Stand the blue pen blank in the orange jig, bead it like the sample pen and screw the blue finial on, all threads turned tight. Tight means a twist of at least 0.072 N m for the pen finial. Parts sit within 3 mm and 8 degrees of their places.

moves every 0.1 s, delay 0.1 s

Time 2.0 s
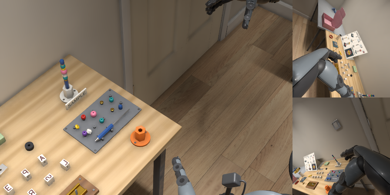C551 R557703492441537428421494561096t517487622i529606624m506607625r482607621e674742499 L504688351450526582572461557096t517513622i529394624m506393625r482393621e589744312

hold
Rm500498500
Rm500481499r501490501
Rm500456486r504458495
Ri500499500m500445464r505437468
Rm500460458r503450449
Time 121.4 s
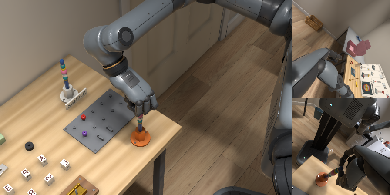C551 R496735434499600499573500432002t517532607i525557608m506544574r487540566e542684505 L512689304415526546534460585096t517513622i529394623m506393625r482393621e605744312

R498500502500550500500t501508497i499494497m500500497r500500497e531487533
R499500502499552500500m500500497r500500497
R499500502499551501500t502507498m500500497r500500497e534475525
R499500502499547501500i499493497m500500497r500500497
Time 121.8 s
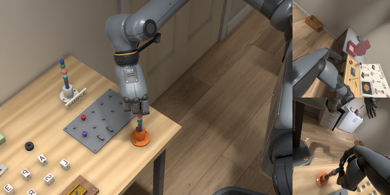C551 R495736435500600500511500401000t516533607i525557608m506544570r487540562e554679518 L512688304415526546534461585096t517513622i529394623m506393625r482393621e605744312

R499500502500543500500m500500497r500500497e524467508
R500500502500541500500
R500500502500539501500m500500497r500501498
R501500501499538501500e508499505
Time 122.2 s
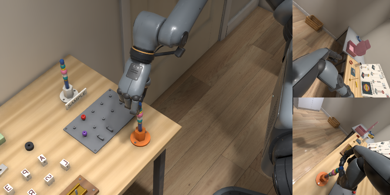C551 R495736436500600501448501414000t516533607i525557609m506544567r487541559e564666522 L512688304415526546534461585096t517513622i529394623m506393625r482393621e605744312

R502500501499542501500e500515506
R501500502500548500500m500501498r500501499
R500500502500551500500
R501500500500551501500
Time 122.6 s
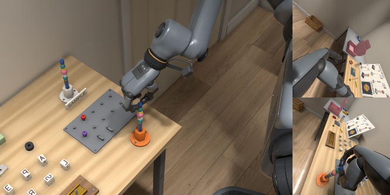C551 R495736437501600500408501461000t516533607i525557609m506544564r487542557e564669523 L512688304415526546534461585096t517513622i529394623m506393625r482393621e605744312

R502500500501551501500e469495472
R502500501501552500500
R501500501501552499500e468489460
R502500500501551499500e471489457
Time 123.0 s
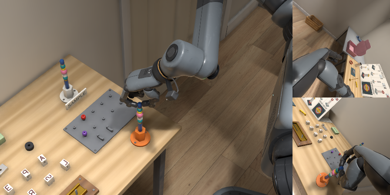C551 R496736437501600499406501535001t516533607i525556609m506545563r486542557e553668513 L512688304415526546534461585096t517513622i529394623m506393625r482393621e605744312

R502500499501551499500e474493458
R503500498501551499500e481483454
R503500499501551498500e490467448
R503500499501550498500e498461445
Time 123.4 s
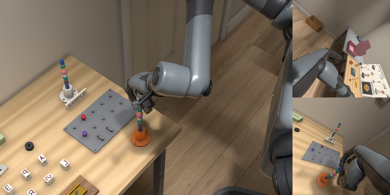C551 R497736437501600498455502589001t516533607i525556609m506545563r486542557e542663495 L512688304415526546534461585096t517513622i529394623m506393625r482393621e605744312

R502499498501535499500e501473460
hold
R500500501500503499500t503506498i500494497r500501500
hold
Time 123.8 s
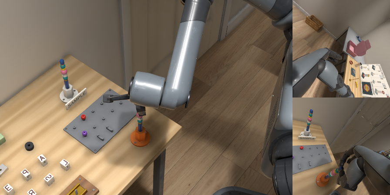C551 R497736436501600499504501600001t516533607i525556609m506545563r486542557e542652480 L512689303415526546534460585096t517513622i529394623m506393625r482393621e605744312

hold
R500499499t502505498i500495497e502495497
Rt501502499i500498499e503493496
Rt500499500i500501500
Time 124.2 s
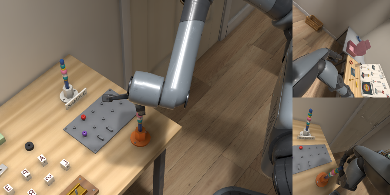C551 R497736436502600499504501600001t517533607i525557609m506545563r486543557e542651479 L512688304415526546534460585096t517513622i529394623m506393625r482393621e605744312

R500499500500496500500t500499500e503495499
R499499501500479501500t500498500i500502500e509488505
R499500502500461501500t500498500i500502500
R500500502500451500500t500495501i501505500m500500501
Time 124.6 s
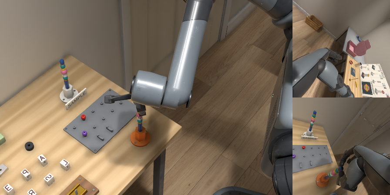C551 R497736436501600499491501600004t516531607i525558609m506545563r486543557e544648479 L512689304415526546534460585096t517513622i529394623m506393625r482393621e605744312

R500500502499449500500t500497500i500505500m500499505r500498504
R499501502499449500500t500499500m500498507r500499505
R498501501500449500500t501501500m500499507r500499505
R498500500500449500500m500500506r500499505
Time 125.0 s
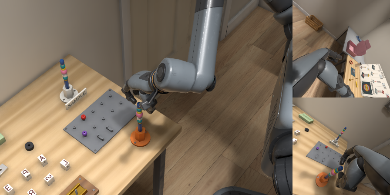C551 R497736437502600500427501568009t516528608i525563609m506543568r487542560e551646494 L512688304415526546534461585096t517513622i529394623m506393625r482393621e605744312

R499500499499449500500m500501504r500499504e527511542
R499500500499448500500m500501503r500499504
R499500500499449501500e525510531
R498500500499453501500
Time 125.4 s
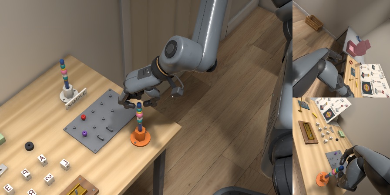C551 R496736437502600501400502499009t517529608i525564609m506544574r487541565e562651510 L512688304415526546534461585096t517513622i529394623m506393625r482393621e605744312

R498500499499457500500
R499500500499461500500
R498499500499467500500
R498499499500471500500e496505501
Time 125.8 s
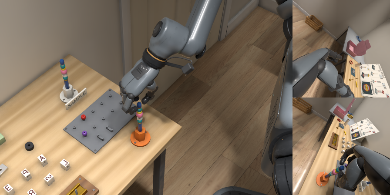C551 R495736437500600500421501439009t517529608i525564609m506544575r487540567e567651515 L512688304415526546534461585096t517513622i529394623m506393625r482393621e605744312

R499499498500470500500e491528512
R500501499500466500500e486549519
R500501500500461500500e482554514
R500500500500457500500
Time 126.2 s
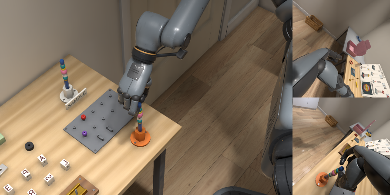C551 R495735436499600500456500410009t517529608i525564609m506544575r487540567e564661519 L512688304415526546534460585096t517513622i529394623m506393625r482393621e605744312

R501500498500452499500
R501500497500449499500
R502500497500449499500e466520471
R502500499501449500500
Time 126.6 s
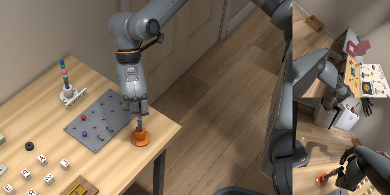C551 R495735435499600499523499403009t517529608i525564609m506544575r487540567e553677516 L512688304415526546534461585096t517513622i529394623m506393625r482393621e605744312

R502500500501448500500e471508463
R501501500501460500500
R500501500502480500500
hold
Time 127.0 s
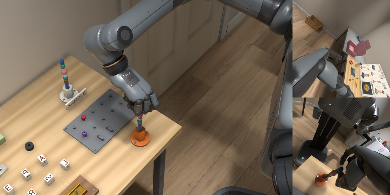C551 R496735435500600497580498440009t517529608i525564609m506544575r487540567e541681503 L512688304415526546534461585096t517513622i529394623m506393625r482393621e605744312

R501500501
hold
R499500500500501500500t500504500i500495500
R499500500500503500500
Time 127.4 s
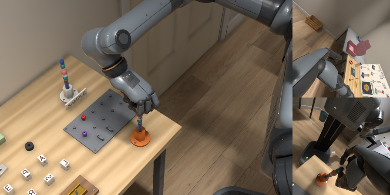C551 R496735435500600498583499444009t517529608i525564609m506544575r487540567e541681501 L512688304415526546534461585096t517513622i529394623m506393625r482393621e605744312

R499500501500503500500t500504500i500495500
R500500501500502500500i500495500
Rt500498500i500499500
R500500500t500500498i500498498r500500499
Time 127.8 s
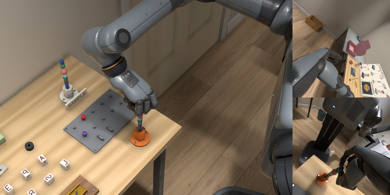C551 R495735435500600498581499441003t517532608i525559609m506544575r487540567e541682502 L512688304415526546534461585096t517513622i529394623m506393625r482393621e605744312

R500500500500510500500t501504497i500496497m500500497r500500497
R500501500500528500500t501507496i499494496
R500500501500542500500m500500497r500500497e524491531
R500500502500549500500t501507498i499493497m500500497r500500497
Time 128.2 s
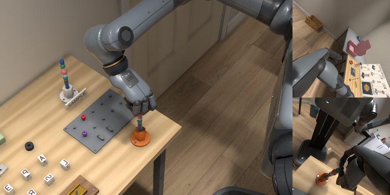C551 R495736435500600499568500427002t517532606i525557608m506544572r487540564e543681506 L512689304415526546534460585096t517513622i529394623m506393625r482393621e605744312

R499499502500551500500m500500497r500500497e533481531
R499500502499551500500m500500497r500500497
R499500502499549501500m500500497r500500497e532472519
R500500502499544501500
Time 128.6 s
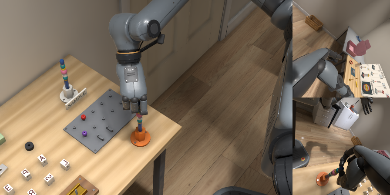C551 R495736435500600500502500400001t516533607i525556608m506544569r487540561e556674518 L512688304415526546534461585096t517513622i529394623m506393625r482393621e605744312

R500500502500540501500m500500497r500501498e521463500
R500500502500538500500
R501500501500535500500
R502500501499534501500t503507497m500501498r500501499e506498502
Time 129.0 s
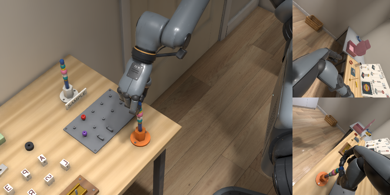C551 R495736436500600500450500414001t516533607i525556609m506544566r487541558e565660520 L512688304415526546534461585096t517513622i529394623m506393625r482393621e605744312

R501500502500538501500
R501500502500542500500
R501500501500546500500
R501500500500549500500
